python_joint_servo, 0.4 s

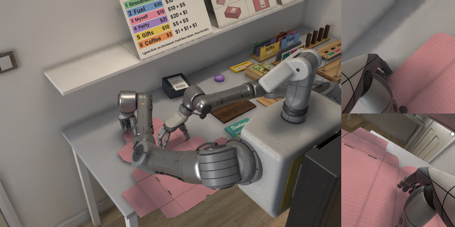R joints 56 33 -68 105 64 -55 2, 573 39 53, -4 -2 -100, 23 97 -3, 104, tips 9 -10 133, 25 112 135, 7 112 136, -11 113 131. L joints 53 15 -33 58 34 -82 25, 760 146 19, -37 4 -93, -92 13 37, 34, tips 14 -16 125, 16 -86 126, 7 -47 80, -11 -43 71. Torso joints 704. Base. Camera -405 729 1198, 64 -44 -63, -58 -81 -3
right.servo_j([0.978, 0.578, -1.185, 1.827, 1.118, -0.968, 0.033])
right.gripper.move(0.104)
right.move_thumb(0.009, -0.010, 0.133)
right.move_index(0.025, 0.112, 0.135)
right.move_middle(0.007, 0.112, 0.136)
right.move_ring(-0.011, 0.113, 0.131)
left.servo_j([0.926, 0.269, -0.569, 1.011, 0.600, -1.434, 0.431])
left.gripper.move(0.034)
left.move_thumb(0.014, -0.016, 0.125)
left.move_index(0.016, -0.086, 0.126)
left.move_middle(0.007, -0.047, 0.080)
left.move_ring(-0.011, -0.043, 0.071)
torso.move(0.704)
base.move(0.000, 0.000, 0.000)

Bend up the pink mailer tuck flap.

right.servo_j([0.999, 0.506, -1.186, 1.584, 1.203, -0.898, -0.140])
right.move_middle(0.006, 0.113, 0.135)
left.servo_j([0.926, 0.268, -0.569, 1.011, 0.601, -1.436, 0.430])
left.move_thumb(0.014, -0.015, 0.125)
